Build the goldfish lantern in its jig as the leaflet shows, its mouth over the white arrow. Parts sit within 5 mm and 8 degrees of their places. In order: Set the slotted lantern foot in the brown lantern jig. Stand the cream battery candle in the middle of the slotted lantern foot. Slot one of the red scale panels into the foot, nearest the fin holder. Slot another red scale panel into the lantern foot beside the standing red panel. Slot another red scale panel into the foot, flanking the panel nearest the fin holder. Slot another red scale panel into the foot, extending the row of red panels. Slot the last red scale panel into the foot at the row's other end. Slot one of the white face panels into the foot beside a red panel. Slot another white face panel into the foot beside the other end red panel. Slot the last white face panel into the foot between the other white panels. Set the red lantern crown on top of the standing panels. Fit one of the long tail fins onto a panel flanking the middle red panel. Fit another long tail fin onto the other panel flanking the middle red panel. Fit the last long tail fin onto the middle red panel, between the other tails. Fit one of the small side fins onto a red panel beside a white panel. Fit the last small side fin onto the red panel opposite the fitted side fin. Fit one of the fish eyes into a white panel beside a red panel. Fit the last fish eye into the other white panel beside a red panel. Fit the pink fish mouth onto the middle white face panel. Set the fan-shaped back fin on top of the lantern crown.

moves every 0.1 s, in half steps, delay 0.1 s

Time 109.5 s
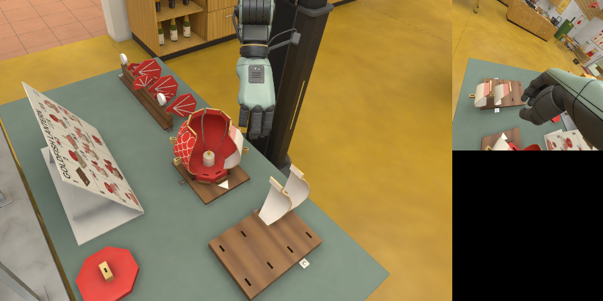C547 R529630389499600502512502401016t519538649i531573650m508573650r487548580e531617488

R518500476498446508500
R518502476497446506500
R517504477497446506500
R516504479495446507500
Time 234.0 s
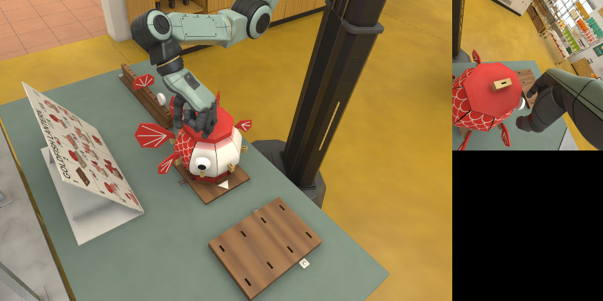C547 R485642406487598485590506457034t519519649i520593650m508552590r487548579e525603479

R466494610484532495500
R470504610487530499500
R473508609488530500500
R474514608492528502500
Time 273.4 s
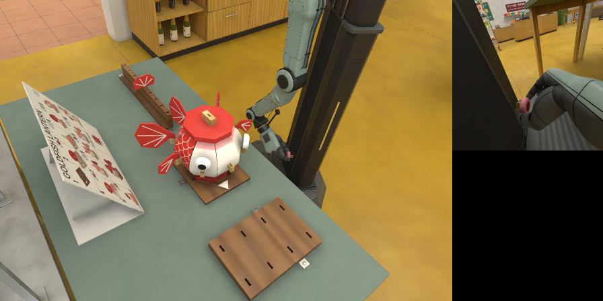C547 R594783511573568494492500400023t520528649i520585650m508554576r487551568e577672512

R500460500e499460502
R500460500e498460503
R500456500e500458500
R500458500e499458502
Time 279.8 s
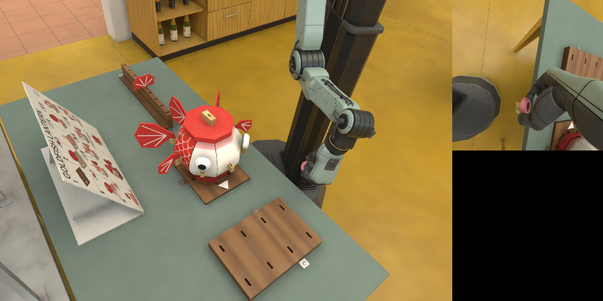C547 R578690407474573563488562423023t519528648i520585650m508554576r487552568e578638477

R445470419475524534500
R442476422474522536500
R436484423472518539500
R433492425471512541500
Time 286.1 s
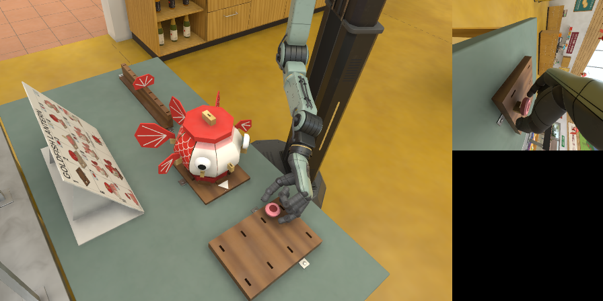C547 R548693373431559459554505416038t519516649i519596650m508552589r487548579e570647506

R496500502499478502500
R496502502497480501500
R496502502497480501500
R496500502499480502500
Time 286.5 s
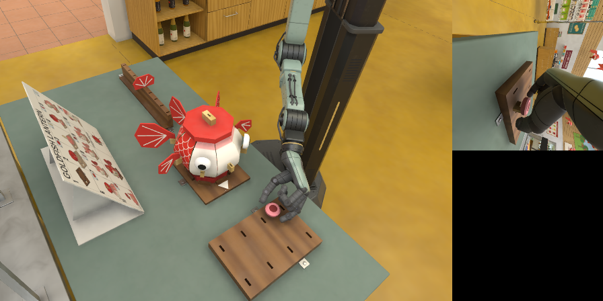C547 R547693373438557446568505427038t519516649i519596650m508552589r487548579e569648509

R496500502499482502500
R499500502497484501500
R500500500497490501500
R500500500500496500500
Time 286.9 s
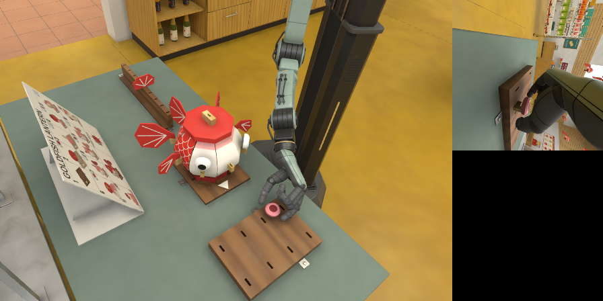C547 R547693373446556437578504437038t519516649i519596650m508552589r487548579e568648510

hold
R500500500
Rt500503500i500498500
Rt500507500i500495500
Rt500506500i500495500
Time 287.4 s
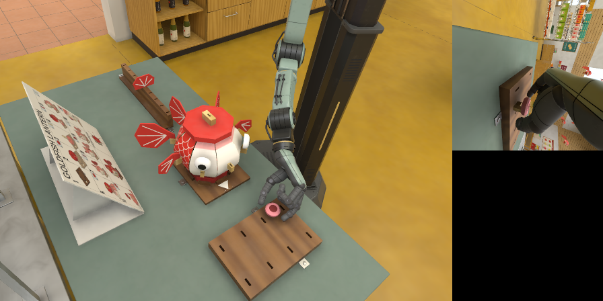C547 R547693373447556436578504438037t519517649i519596650m508552589r487548579e568648510

Rt500504500i500495500
Rt500503500i500495500
Rt500503500i500495500
Rt500504500i500495500
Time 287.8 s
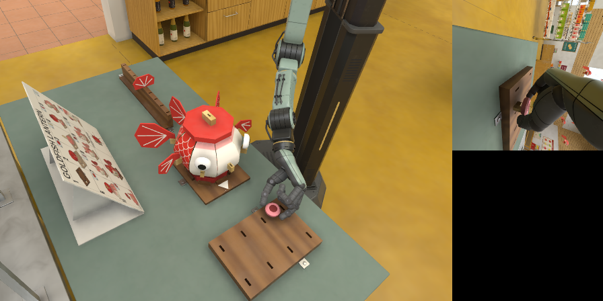C547 R547693373447556436578504438028t519523649i519589650m508552589r487548579e568648510

Rt500504500i500495500
Rt501500500i500499500
Rt501504499i501496499m500500499
Rt501509498i501492498m500500496r500500497
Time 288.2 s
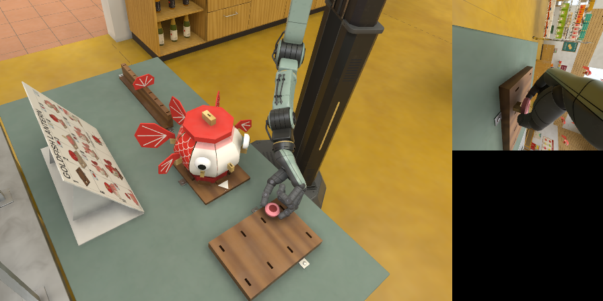C547 R547693373447556436578504438024t519525649i519586650m508552589r487548579e568648510

Rt501512498i502489498r500500496
Ri501490498m500500496
Ri501489498m500500496r500500497
Rm500500496r500500497
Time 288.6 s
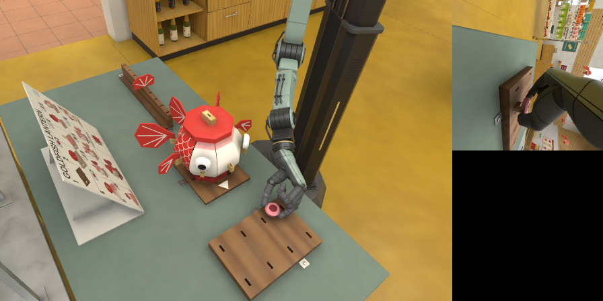C547 R547693373447556436578504438022t520527649i520585650m508552584r487548575e568648510

Rm500500496r500500497
Rm500500496r500501497
R500498500
R500486500m500501497r500501497
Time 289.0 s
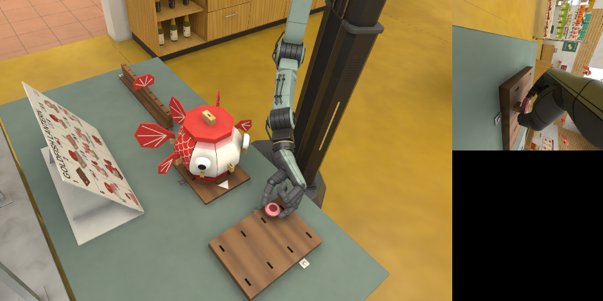C547 R547693373447556436578504438022t520527649i520584650m508552579r487549571e568648510

R498472499501498505500
R490468501509492519500
R483466502517486533500m500501499r500501498
R476464502523486539500
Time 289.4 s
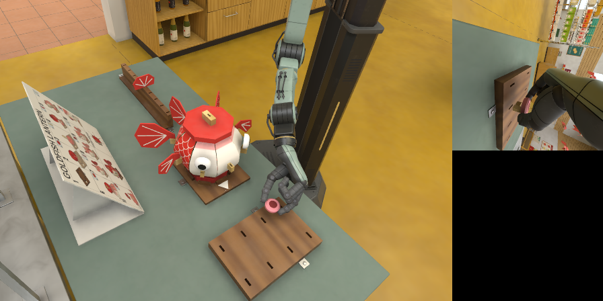C547 R546687373444553437580515442023t520527649i520584650m508553577r487550569e568648509

R473462503529488541500
R471460506534494541500
R473458507538500538500
R474462508541506533500
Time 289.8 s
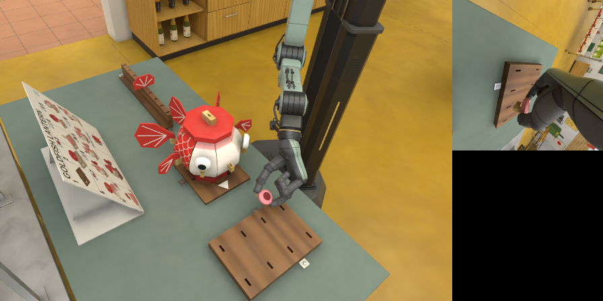C547 R540678375433548443574551456023t520527649i520584650m508554576r487551567e568647502

R476466509543512530500
R477470512543516530500
R477474515543518530500
R477476519544518528500
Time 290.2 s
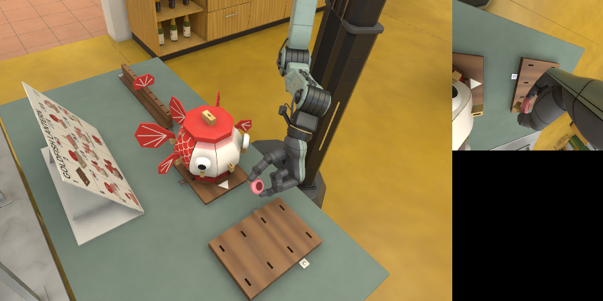C547 R533671379417544467553581474023t520527649i520584650m508554576r487551567e569641484

R476478525544518528500
R474484529544516531500
R469492533546512529500
R467504536543506525500
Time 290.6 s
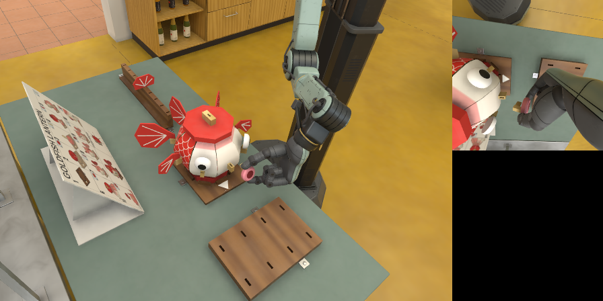C547 R526667386406531489532595499023t520527649i520584650m508554576r487551567e571636472

R465516535537500520500
R476524525523500511500
R489524514510500506500
R496514507503500502500
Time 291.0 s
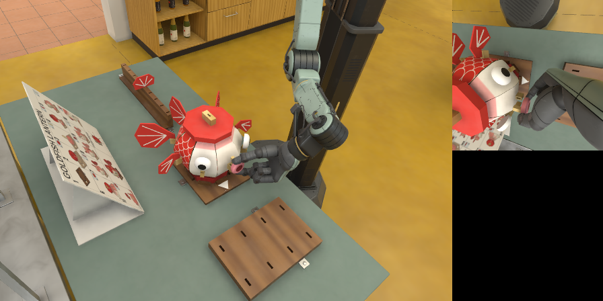C547 R521670391403523494522596516023t520527649i520584650m508554576r487551567e570635470

hold
hold
R497504505
R495506509
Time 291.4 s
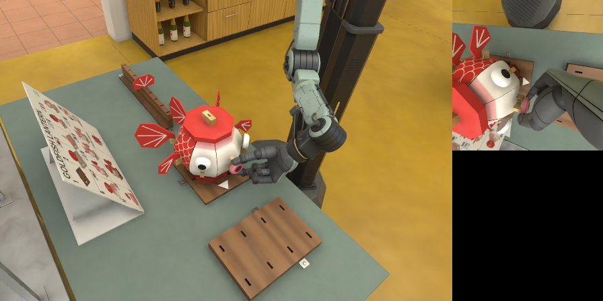C547 R520671392403523494522596517023t520527649i520584650m508554576r487551567e570635471

hold
hold
R500500500
Rt500511498r500501500
hold
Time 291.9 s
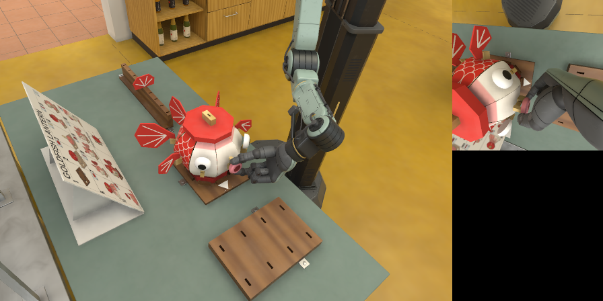C547 R520672393403523494522596517023t519527649i520584650m508554576r487551567e570636472

hold
R500504500
R500508500
R500510500
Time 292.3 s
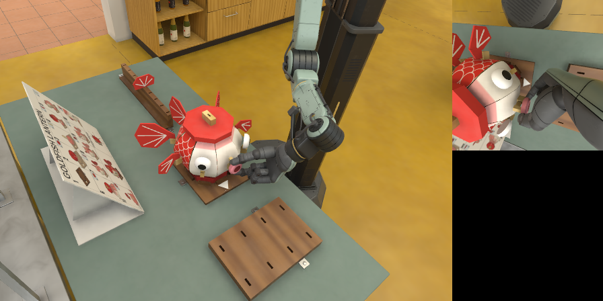C547 R520673393403523494522596517023t519527649i520584650m508554576r487552567e570636472

R502510501
R500506500
hold
hold
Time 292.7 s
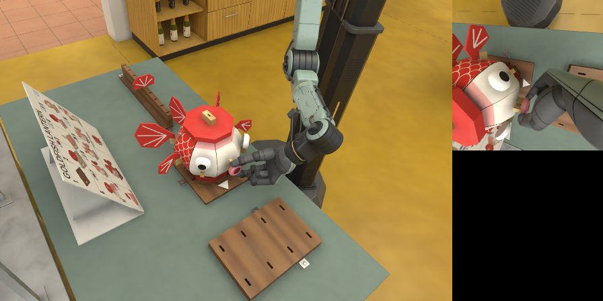C547 R520674393403523494522596517023t519527649i520584650m508554576r487552567e570636472

hold
R500506500
R499512502499500502500
R499512502496500502500
R500512500
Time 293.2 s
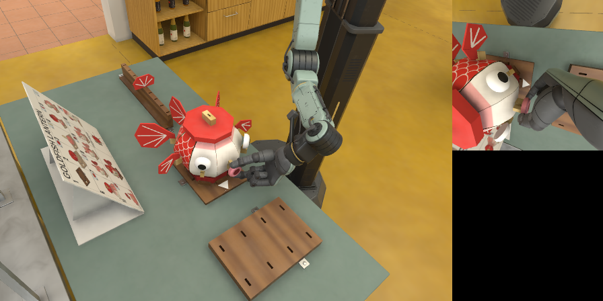C547 R520676393403522494521596516023t519527649i520584650m508554576r487552567e570636472

R502508501
R500504500
R500502500
hold
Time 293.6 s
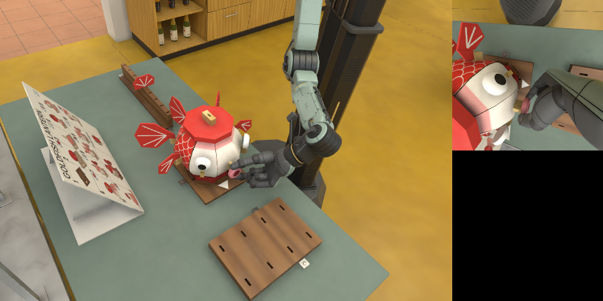C547 R520677393403522494521597515023t519527649i520584650m508554576r487552567e570636472

hold
R498502499
Rt501509499i501493499
R498500499t500503500i500498500
R500500500t500501500i500501500
Rt500500499
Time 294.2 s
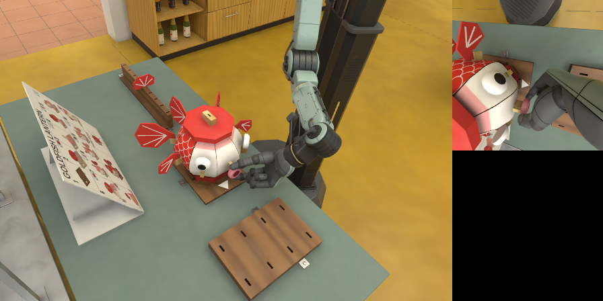C547 R520677393403522494521597515025t518525649i520585650m508554576r487552567e570636472

R498500499t500500499i500501500
Rt500499500i500501500
Rt500497500i500503500
Rt500496500i500504500
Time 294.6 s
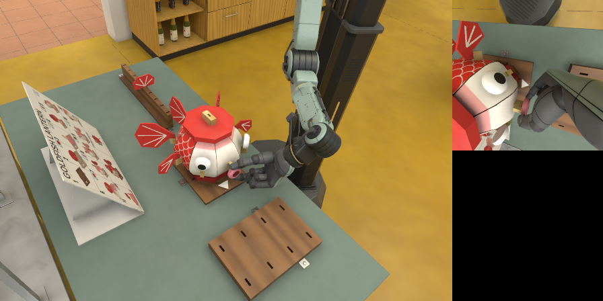C547 R519677393403522494521597515027t518524648i520586650m508554576r487552567e570636472

Rm500499502r500499502
R503498502t501499500i500502500m500499507r500498506
R520496502m500498509r500497508
R537490501501502498500t501503500i500499500m499500511r500498510
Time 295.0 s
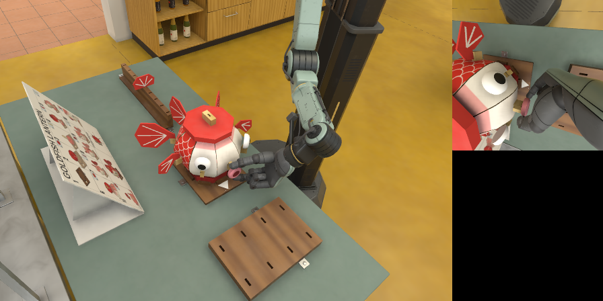C547 R520677393403522494521597515031t519521648i520590650m508553581r487550572e570636472

R535482493505510491500t501506500i500495500
R523476481508518482500t500509500i500492500
R507474472510528471500t500510500i501490500m500500501
R494476466508538463500t500510500i501489500
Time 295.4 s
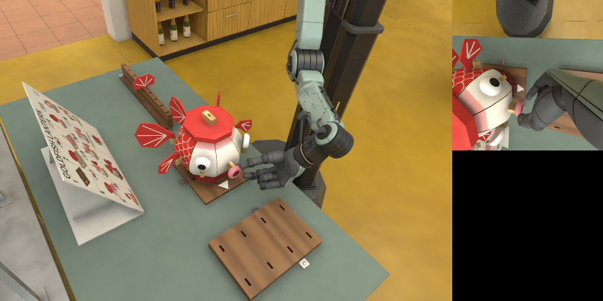C547 R527674391405531504531593517021t519528648i520584650m508553589r487548580e571633466

R483474467503544463500t500509500i501490500
R479470469500546465500t500501500i500498500r500500499
R472466472496546467500t501505499i501494499m500500497r500500497
R469464475492548470500t500500501i500498500m501500500r500501500
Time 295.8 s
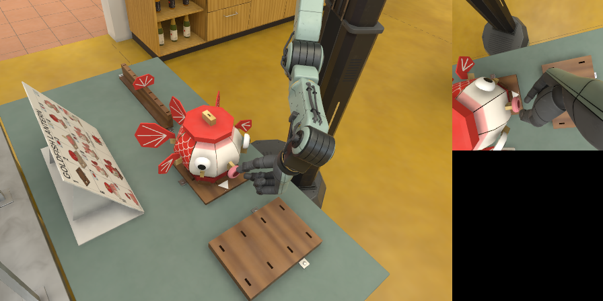C547 R525669385422554533558581504008t519536648i521575650m508552590r487548579e562616447

R462460478491552476500t500503500m500500501r500500501
R457456479490554482500t500501500i500499500m500500501
R452454483489554487500t500507498i501493498m500500498r500500498
R450454487488554488500t500501500i499500500m499500500r500500501
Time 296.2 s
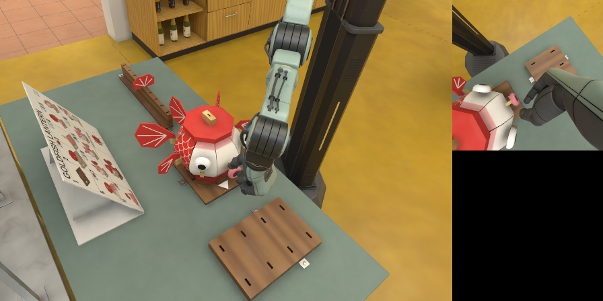C547 R517660381450567555566571474004t520539648i521572650m508552589r487548579e548600436

R445454491491554492500t500503500i500499500m500500499r500500499
R442454496492554493500t501505499i501496499m500500496r500500497
R442458500494554494500t500498501i500503501m500500501r500500501
R441462505493554496500r500500502
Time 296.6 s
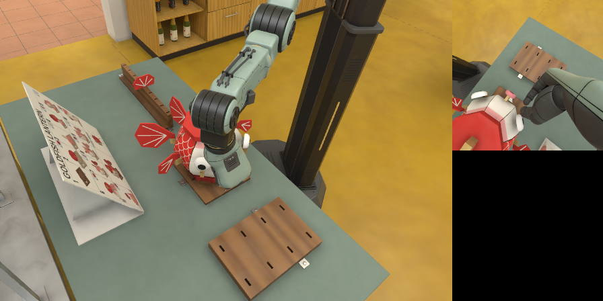C547 R507651379479573565553565445000t520544647i522567649m508553586r487549577e534589435

R438462510493554496500i499505501
R437468516495554497500
R437472521495556497500
R436478525495556497500
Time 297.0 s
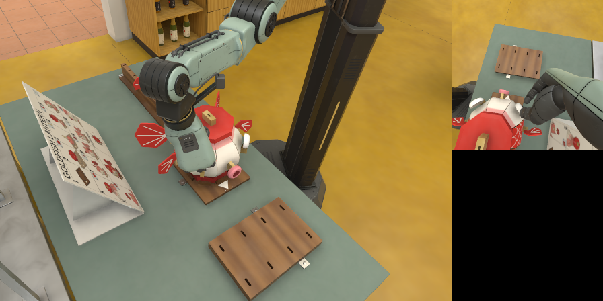C547 R494643382509576564526560425003t520540649i521573650m508553590r487549580e522586439

R436486534494554499500
R435492539492554498500
R437498544491554499500
R437502551491554499500
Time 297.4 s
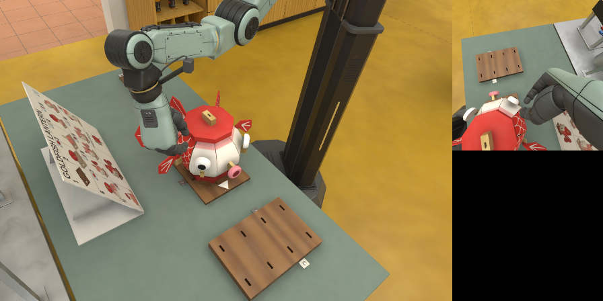C547 R481640388535579550493555417003t520540649i521573650m508553590r487549580e513593450

R440510558490554501500
R441516561490552501500
R443520566489552503500
R442522570490552506500
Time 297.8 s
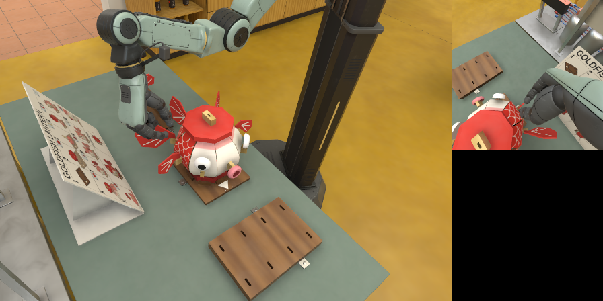C547 R467643402551583521454547425004t520540649i521573650m508553590r487549580e509610468

R446524575490552506500
R450526577490554508500
R452528581492554509500
R453528584492552509500
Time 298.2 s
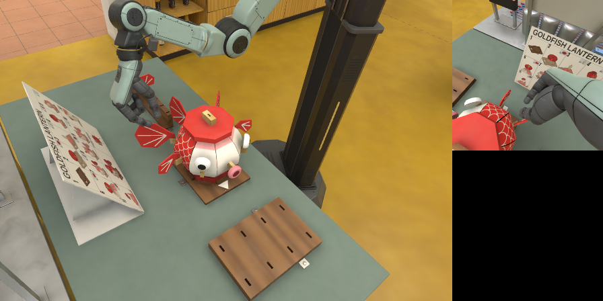C547 R455649418549587493425539447004t520540649i521573650m508553590r487549580e514623484

R455528587493552512500
R459526590495552513500
R462522592496552511500
R466520594497554512500
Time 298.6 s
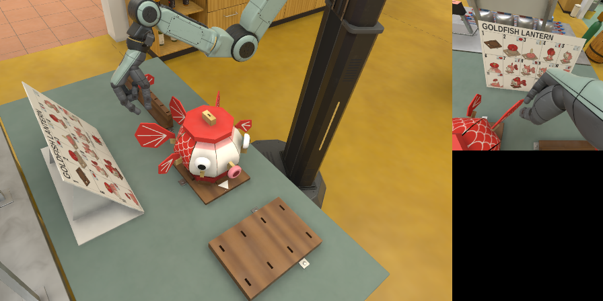C547 R446654434536589473408530475004t520540649i521573650m508553590r487549580e520631495

R469518596499554513500
R473514598502554513500
R478508601505554512500
R480502602505552512500
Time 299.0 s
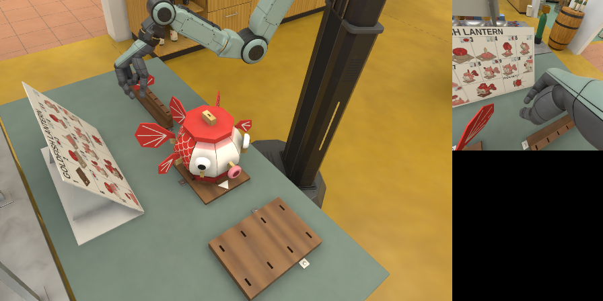C547 R438657455514591461403521515004t520540649i521573650m508553590r487549580e531639504

R484500602506552510500
R486498603508554510500
R487496604509554508500
R491498606509554505500
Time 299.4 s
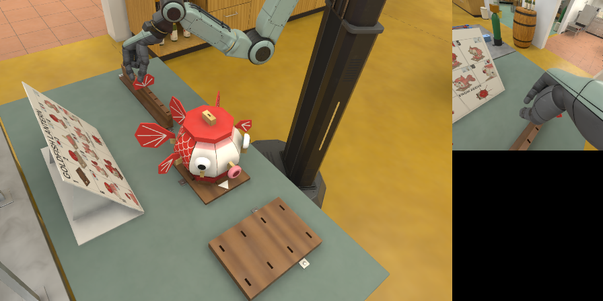C547 R434656482488593464419512558004t520540649i521573650m508553590r487549580e539643510

R495506604509552505500
R495516599510550503500
R496538581510540503500
R498556559508530502500
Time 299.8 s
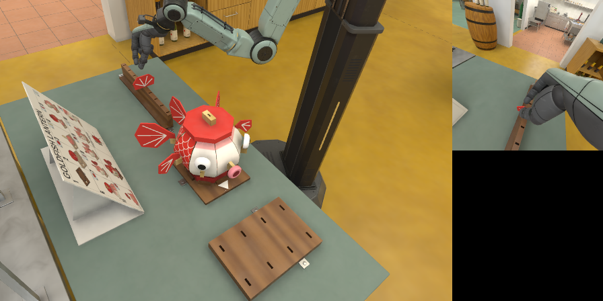C547 R432660503474593476445506583004t520540649i521573650m508553590r487549580e542644513

R500554532504516500500
R501540510
R500522500
R501508498
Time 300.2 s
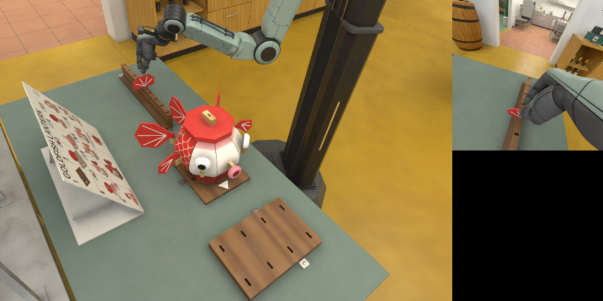C547 R432669508472594479451505587004t520540649i521573650m508553590r487549580e545645514

hold
hold
R498500499
hold
hold
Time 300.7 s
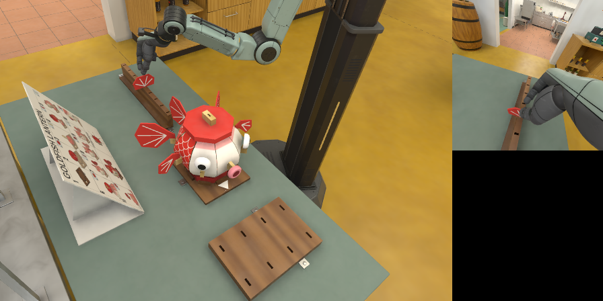C547 R432669508472594480450504587004t520540649i521573650m508553590r487549580e545645514

hold
R502514501
R502530501
R502538501
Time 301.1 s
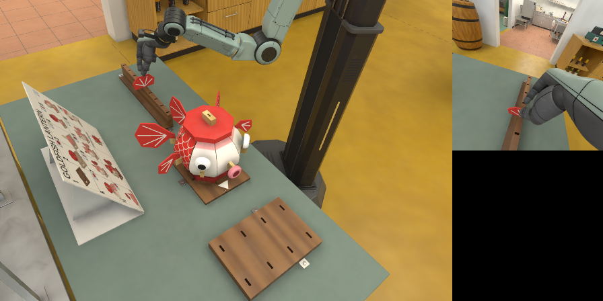C547 R432671508472594480450504587004t520540649i521573650m508553590r487549580e545645514

R500538500t500504499i500499500
R500528500t500507500i500496501
R500516500i500496500
R500508500t500504500i501494500
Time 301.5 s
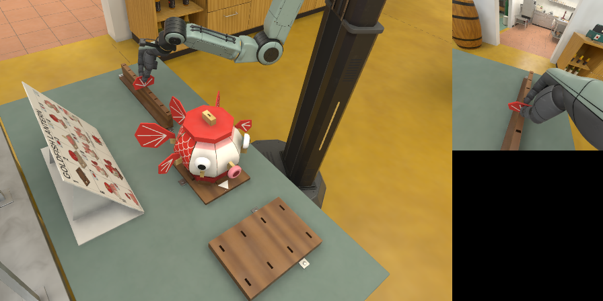C547 R432679508472594480450504587000t520545649i521570651m508553590r487549580e547646515

R500504500t500505500i501493500
R500504500
Rt500503499i500496498
Rt501507497i501493497m500500497r500500498
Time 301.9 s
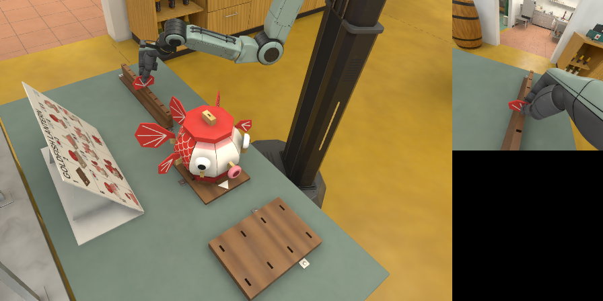C547 R432679508472594480450504587000t519546650i522565651m508553590r487549580e548646515

Rt502512495i502490495m500500496r500500496
Rt502515495m500500496
Rm500500496r500500497
R500498500t502511496m500500496r500500497
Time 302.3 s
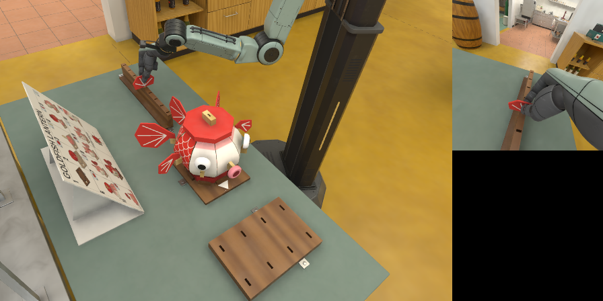C547 R432680508472594480450504587000t519548648i522566650m508553585r487549576e548646515

R500486500i502488496m500500496r500500497
R500472500m501500496r500501497
R502462497500498500500m501500496r500501497
R507458492500492500500
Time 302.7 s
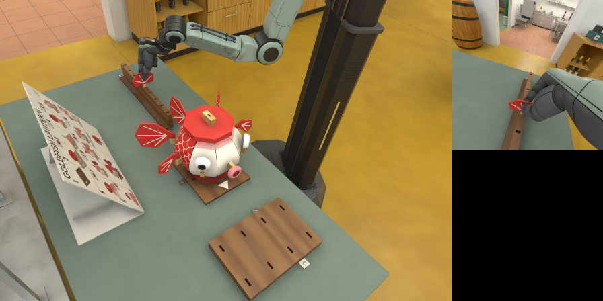C547 R432674507472594479450504586000t520548648i522566650m508553579r487550571e547645515

R516444477501478503500m500501497r500501497
R529430459501462505500
R540424444501452505500
R544426438501446503500r500501499
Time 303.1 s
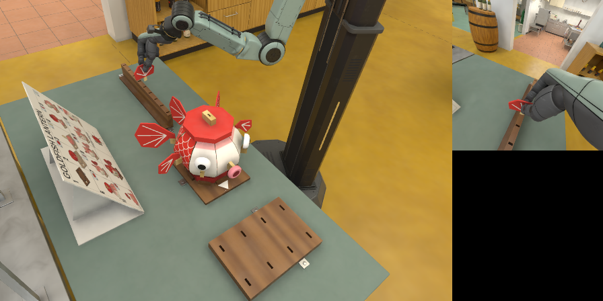C547 R437662501474593475433502574000t520548648i522566650m509554576r487550569e549646515

R547434432499444497500
R548440426500444493500
R549442424500444496500
R554444425498446499500
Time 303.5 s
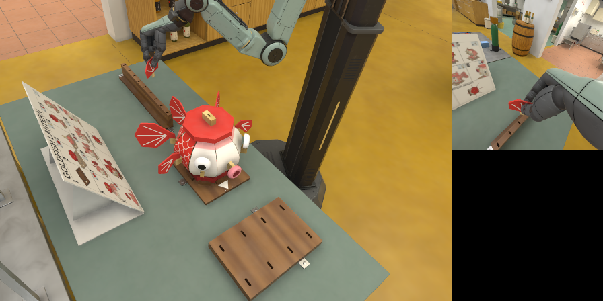C547 R449646483489594468407502536000t520548648i522566650m508554576r487551568e550646514

R557450422497450501500
R559458419498456499500
R561466415498462499500
R562472411498464499500
